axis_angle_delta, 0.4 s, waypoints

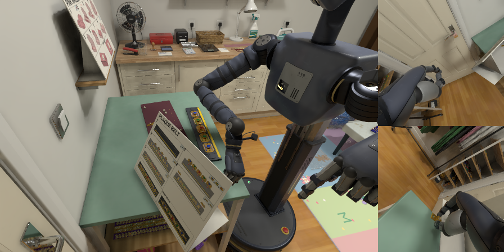R 389 98 64, 30 -3 -95, 11 99 0, 2, tips 14 34 125, 16 57 126, 6 45 63, -10 42 57, -22 42 51. L 397 384 414, 0 0 -100, -100 0 0, 0, tips 33 -78 94, 28 -110 121, 5 -40 64, -10 -38 59, -22 -37 55. Base. Camera 729 474 718, -31 -72 -62, -93 37 3

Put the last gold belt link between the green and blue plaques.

right position: -0.5 -8.8 0.1; rotation: 0.00 0.01 -1.00 29.4; gripper: 0.0; thumb: 0.2 1.5 -0.5; index: 0.3 -1.5 -0.6; middle: 0.0 0.0 0.0; ring: 0.0 0.1 -0.1; little: 0.0 0.0 0.0
left position: 0.0 0.0 0.0; rotation: 0.95 -0.09 0.28 0.1; thumb: 0.0 0.0 0.0; index: 0.0 0.1 0.0; middle: 0.0 0.0 0.0; ring: 0.0 0.0 0.0; little: 0.0 0.0 0.1
base: 0.0 0.0 0.0
